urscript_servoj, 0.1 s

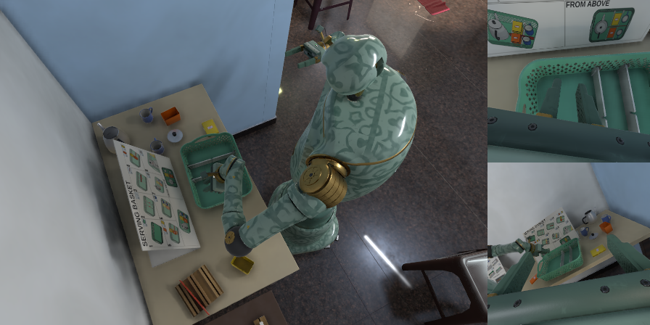R joints -43 25 49 123 -71 75 -82, 270 -371 330, 73 68 -7, 62 -71 -34, 110. L joints 46 42 -80 111 45 -101 -52, 444 219 115, 53 22 -82, 39 -92 0, 24. Torso joints 431. Base. Camera 134 611 1310, 15 -41 -90, -94 -35 0
servoj([-0.7566, 0.4303, 0.8542, 2.1518, -1.2426, 1.3175, -1.4258]) # right
rq_move(0) # right
servoj([0.7992, 0.7278, -1.4048, 1.9341, 0.7935, -1.7702, -0.9088]) # left
rq_move(200) # left
set_torso([0.431])
set_base([0.000, 0.000, 0.0000])

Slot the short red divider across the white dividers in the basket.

servoj([-0.7573, 0.4297, 0.8547, 2.1530, -1.2432, 1.3166, -1.4248]) # right
servoj([0.7962, 0.9416, -1.4276, 2.0572, 0.7259, -1.5765, -1.0584]) # left
set_base([0.000, 0.000, -0.0001])
